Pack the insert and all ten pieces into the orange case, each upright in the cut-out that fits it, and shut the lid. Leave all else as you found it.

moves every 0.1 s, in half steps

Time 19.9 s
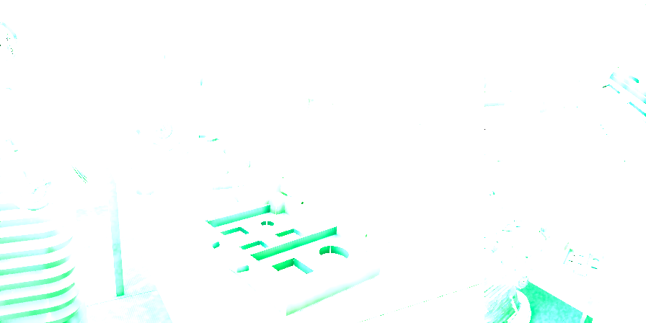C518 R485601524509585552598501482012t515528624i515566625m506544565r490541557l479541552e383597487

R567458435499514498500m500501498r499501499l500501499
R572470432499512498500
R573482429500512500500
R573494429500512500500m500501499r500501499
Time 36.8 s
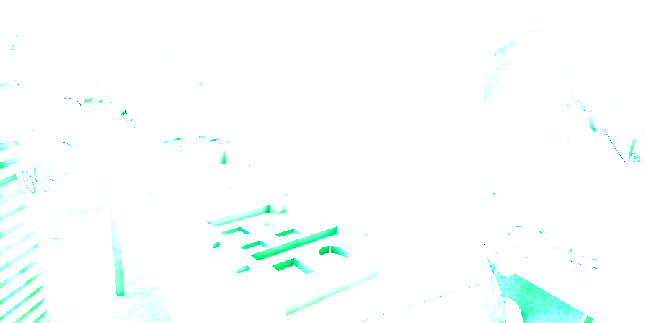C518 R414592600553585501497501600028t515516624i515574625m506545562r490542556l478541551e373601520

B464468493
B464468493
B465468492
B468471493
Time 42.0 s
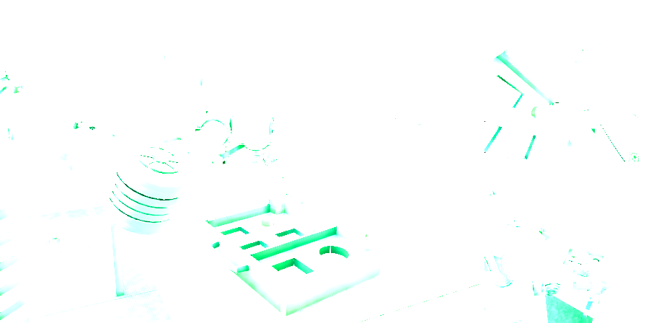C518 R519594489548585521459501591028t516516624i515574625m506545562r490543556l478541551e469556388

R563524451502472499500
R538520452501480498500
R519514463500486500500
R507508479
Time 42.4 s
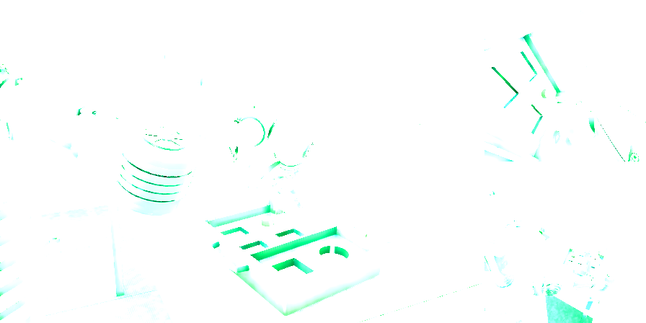C518 R529598480545585529446500584028t516516624i515574625m506545562r490543556l478541551e472548387

R500504492
hold
hold
R498502501
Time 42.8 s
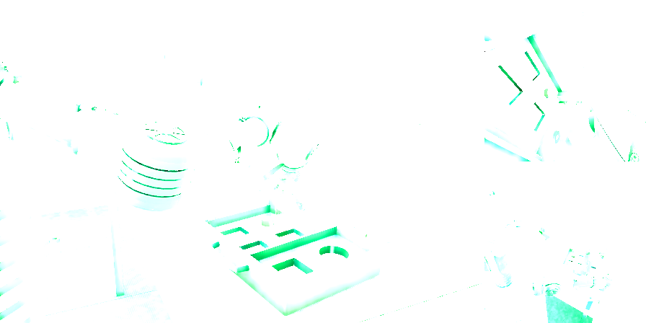C518 R529598479544585529445500583028t516516624i515574625m506545562r490543556l478541551e472547386

hold
Rt500518497
R497514503494500500500
R497532505485500500500
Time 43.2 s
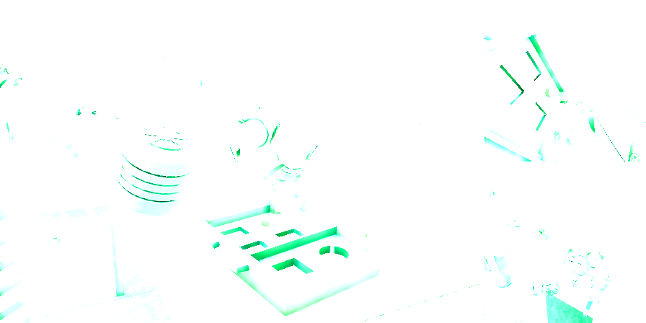C518 R529600479544586527445502583028t515516624i515574625m506545562r490543556l478541551e472549387

R498548509477500500500
R498550509475500501500
R496544507479500500500
R497534503485500500500
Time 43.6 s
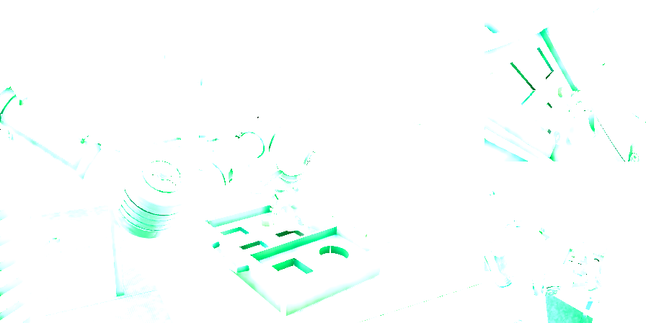C518 R529609480543589514444514582028t515516624i515574625m506545562r490543556l478541551e468563399

R498526501
R498524501
R499516504
R499510511
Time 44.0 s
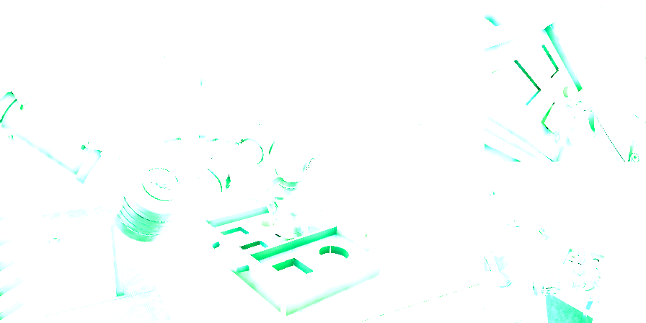C518 R529613481543589512444516582028t515516624i515574625m506545562r490543556l478541551e466567402

R498506509508500498500
R498508499518500497500
R497510490526500497500
R497512488530500496500
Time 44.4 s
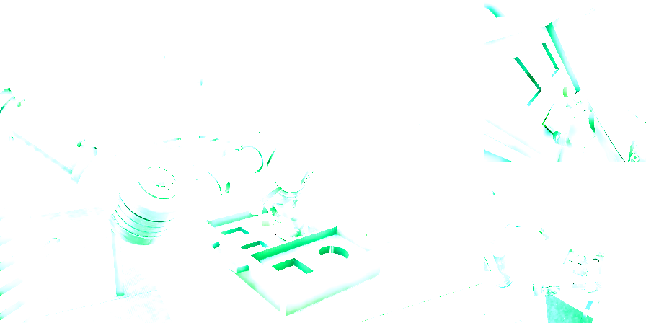C518 R529615480545586523445506583029t516515624i515573625m506545562r490543556l478541551e466565397

R497512490522500498500
R498512494
R498510499
hold
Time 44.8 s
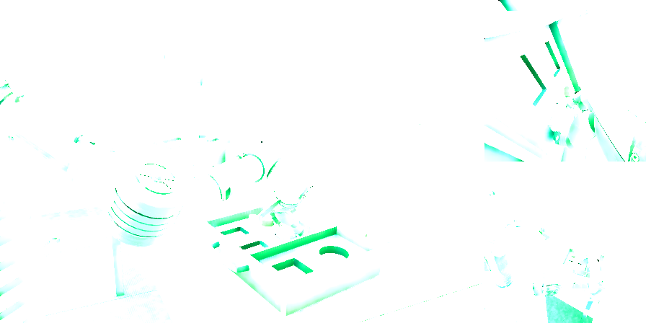C518 R529616480545584530445500583029t515515624i515573625m506545562r490543556l478541551e466563392

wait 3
R498502501t501512498i501489498
R498500501t500503500i500497500
R498498501t500498500i500502500
R498494501t500497500i500504500
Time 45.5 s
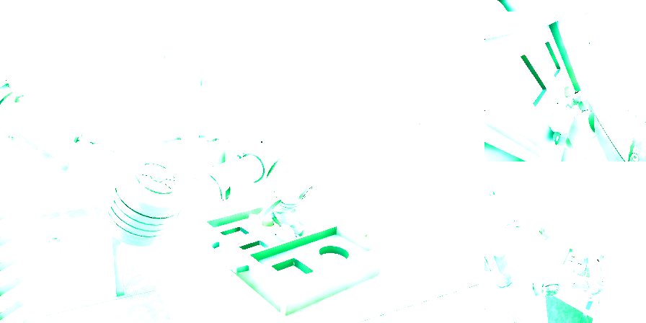C518 R529616480545584530445500583031t515514624i515574625m506545562r490543556l478541551e466563392

R501478502t500494500i500508500m500500501r500499501l500500501
R502454501500502500500t500486500i500516500m500499505r500498503l500500503
R508424500500508500500t500491500i500513500m500498507r500499503l500499503
R515404496499512502500m500498507r500499506l501498505
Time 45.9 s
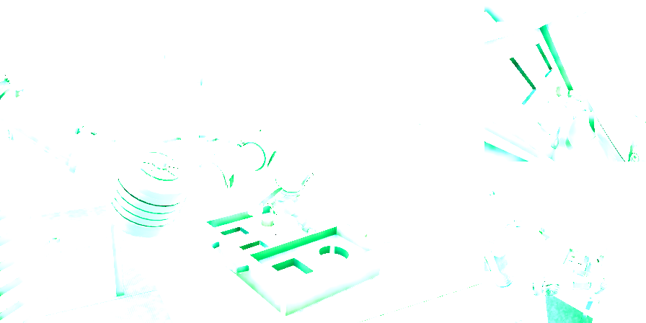C518 R530610480545584529446500584046t515505625i515586626m506545565r490542558l478541553e469556389

R524392495497516505500m500500506r500499505l500499503
R530388496497518505500m500500505r500500504l500500503
R532388495497518505500r500500502l500500502
R534392495497518505500t500501500r500500502
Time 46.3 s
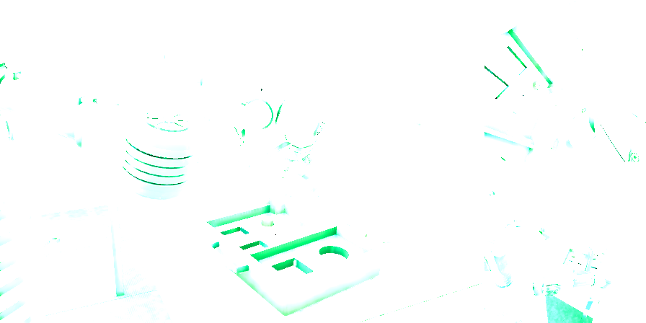C518 R536586478546586522457500590049t515503624i515590625m506543574r490541564l478540557e474542387

R536390494497518505500
R536390494499518504500l501500501
R534396495499516504500r500499501
R534396495499516502500
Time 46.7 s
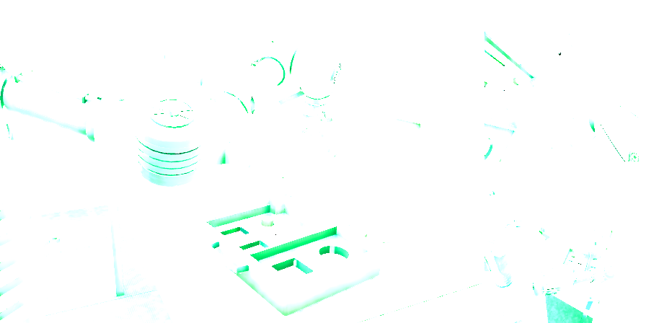C518 R543563476545588515468500595048t515503624i515590625m506543574r490541565l479540559e476542395

R534398496497518503500l500500501
R532400495497518503500
R528404496499516504500
R527410494499514502500
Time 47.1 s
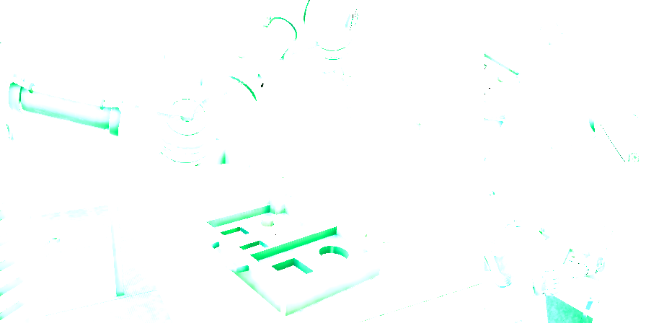C518 R550543475544590509479500598048t515503624i515590625m506543574r490540566l479540560e478541415

R522422496499512502500
R516442498498508501500
R508464500498504501500
hold
